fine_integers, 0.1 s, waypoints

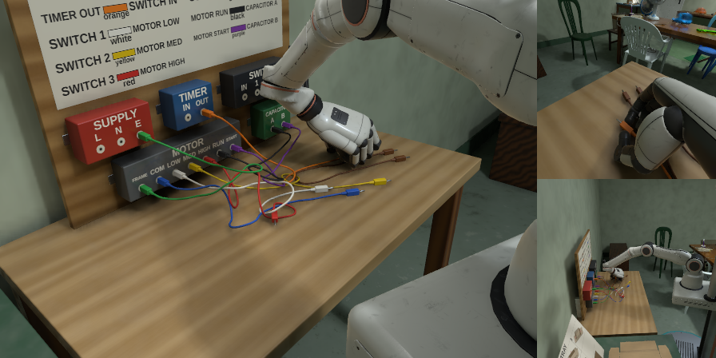R 761 -258 -2, 32 -36 -88, -74 -67 0, 4, tips 25 47 155, 25 84 157, 9 62 105, -14 57 94, -30 55 84. Base. Camera -73 384 497, 79 -38 -48, -45 -89 -4
76084,-25802,-157,26150,-11639,6662,431,2482,4717,15465,2528,8403,15681,891,6153,10538,-1440,5746,9355,-3044,5538,8412,0,0,0

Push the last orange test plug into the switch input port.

75985,-25818,-345,26142,-11632,6626,43,2486,4977,15470,2614,8026,15674,869,6196,10511,-1445,5722,9357,-3018,5584,8393,-30,-21,-3
